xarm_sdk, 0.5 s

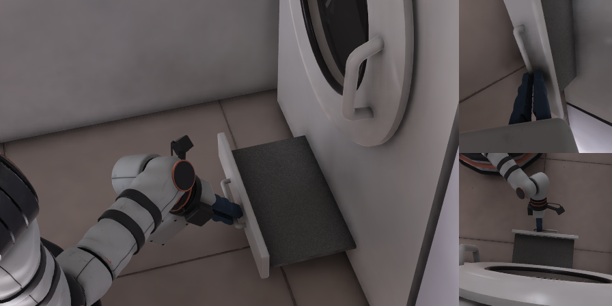R 503 -165 99, 55 -40 -74, 52 -53 67, 7. Camera -166 -585 1075, 58 37 -73, 51 -86 -3
arm.set_servo_cartesian([503.1, -164.8, 99.4, 137.6, -4.7, 49.1])
arm.set_gripper_position(64)

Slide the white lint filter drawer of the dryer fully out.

arm.set_servo_cartesian([496.5, -160.3, 98.9, 137.9, -4.8, 49.0])
arm.set_gripper_position(0)
